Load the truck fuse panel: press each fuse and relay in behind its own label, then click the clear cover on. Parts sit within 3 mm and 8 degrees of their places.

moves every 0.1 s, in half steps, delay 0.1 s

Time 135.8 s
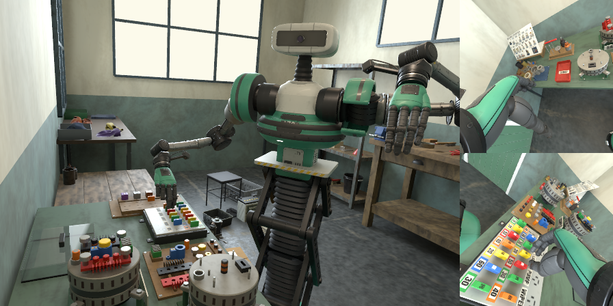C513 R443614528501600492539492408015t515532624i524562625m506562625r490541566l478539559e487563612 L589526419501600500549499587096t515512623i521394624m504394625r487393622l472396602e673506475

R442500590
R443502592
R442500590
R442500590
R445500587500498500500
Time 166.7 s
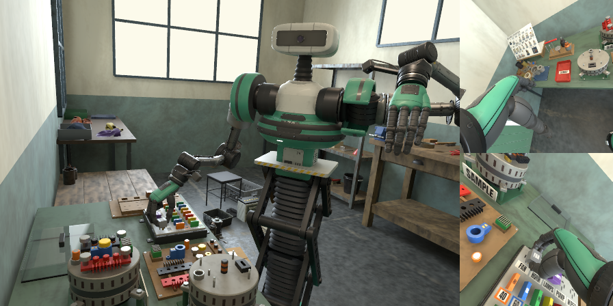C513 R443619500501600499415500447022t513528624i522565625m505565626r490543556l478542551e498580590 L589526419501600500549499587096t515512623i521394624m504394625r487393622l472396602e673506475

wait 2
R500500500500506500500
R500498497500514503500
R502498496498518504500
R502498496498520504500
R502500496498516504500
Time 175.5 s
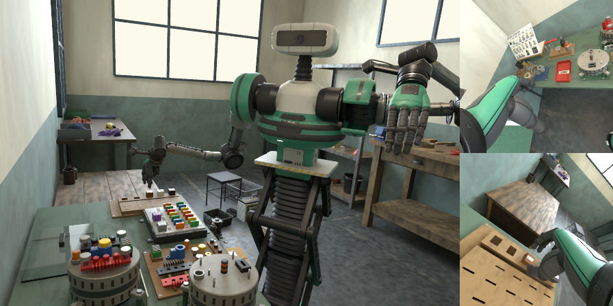C513 R413613582498600504456495590036t515521624i524572625m506572625r490540566l479539559e502580592 L589526419501600500549499587096t515512623i521394624m504394625r487393622l472396602e673506475

R495532513
R500524506500500500500
R500510500
R499504499
hold
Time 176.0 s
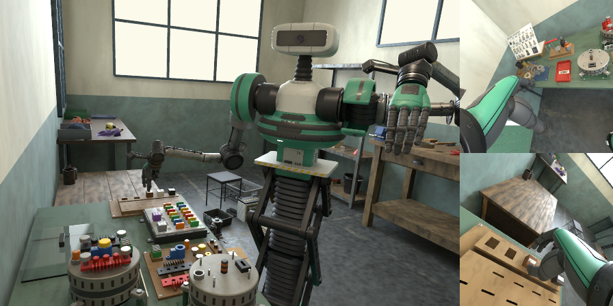C513 R412618585498600504459495591036t515521624i524572625m506572625r490540566l479539559e502580591 L589526419501600500549499587096t515512623i521394624m504394625r487393622l472396602e673506475

R500500500
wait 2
R507504499501500499500
R513510499500500497500e505498506
R513516499500500497500
R507520499
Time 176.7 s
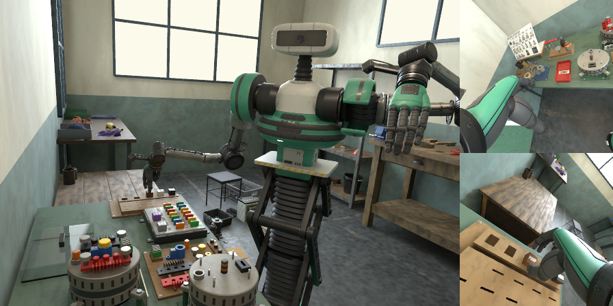C513 R413620584499600505459495591036t515521624i524572625m506572625r490540566l479539559e503580591 L589526419501600500549499587096t515512623i521394624m504394625r487393622l472396602e673506475

R503522500
R500520500
R500512500
R500504500
hold
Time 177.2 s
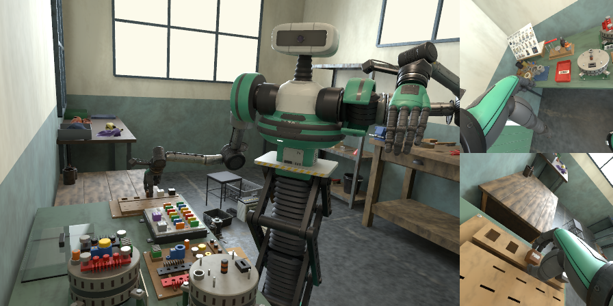C513 R414625584499600505459495591036t515521624i524572625m506572625r490540566l479539559e504580591 L589526419501600500549499587096t515512623i521394624m504394625r487393622l472396602e673506475

Rt500502500i500499500m500498500
Rt500505500i500496500m500496500
Rm500496500
Rt500504500i500496500m500496500
Rt500504500i500496500m500496500
Rm500496500
Rt499500500i500501500m501500500
Rt501514496i499495499m500494498r500500499l500501499
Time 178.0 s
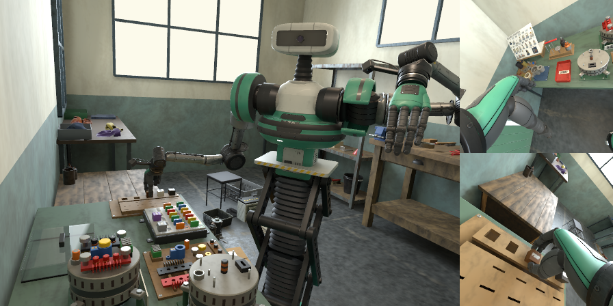C513 R414625584499600505459495591026t515526625i524567625m506566625r490540566l479539559e504580591 L589526419501600500549499587096t515512623i521394624m504394625r487393622l472396602e673506475

Rt503529489i498488496m499488494r500500497l501500497
Rt505538484i498482494m499482492
R500496500t504535485i498482494m499482492r500500497l501501497
R500482500t504535484i498481493m499481492r500500497l501500497
R501466499
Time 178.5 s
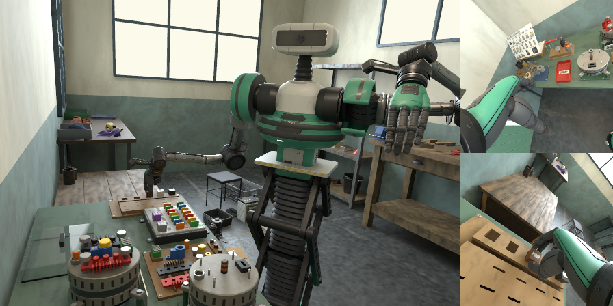C513 R414624584499600505459495591022t516529624i523566625m507566625r490540563l479539556e504580591 L589526419501600500549499587096t515512623i521394624m504394625r487393622l472396602e673506475

R503448492r500500497l500500498
R506440483501498499500
R508456476501486499500r499500497l500501498e495494513
R509480475500472500500
R511494471500466500500
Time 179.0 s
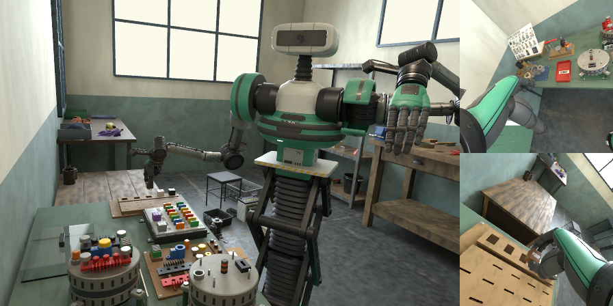C513 R415613581499600505455495589022t516530624i523566625m506566625r491540559l479540553e503580592 L589526419501600500549499587096t515512623i521394624m504394625r487393622l472396602e673506475

R514498465499464499500r500501499l500501499
R516500458499462499500
R516502455500462500500
R516502452500464500500r500501499l500501499
R516500455500464500500e506488524
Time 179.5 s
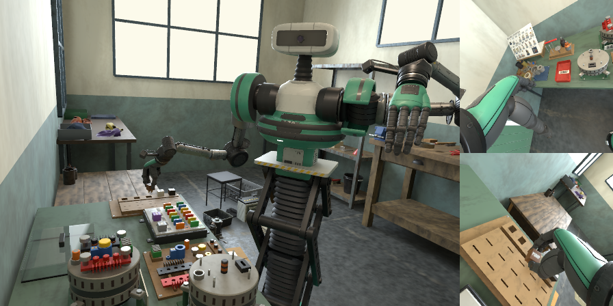C513 R418612572498600505429495570022t516530624i523566625m506566625r490541557l478541552e508578598 L589526419501600500549499587096t515512623i521394624m504394625r487393622l472396602e673506475

R516498455500462500500
R516500455500462500500r500502499
R516500455499464499500
R514500457499464499500
R516500455500464500500
